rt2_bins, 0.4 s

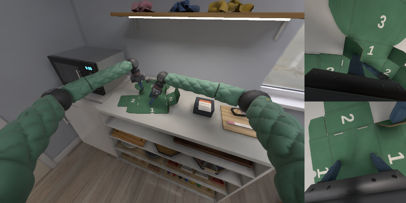R 860 15 18, 0 43 -90, 100 0 0, 89. L 963 88 63, -1 -27 -96, 1 -96 27, 0. Base. Head 0 38. Camera 149 0 561, 78 0 -62, 0 -100 0

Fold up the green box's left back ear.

0 128 128 128 128 128 128 47 128 113 103 92 127 130 254 128 128 128 128 128
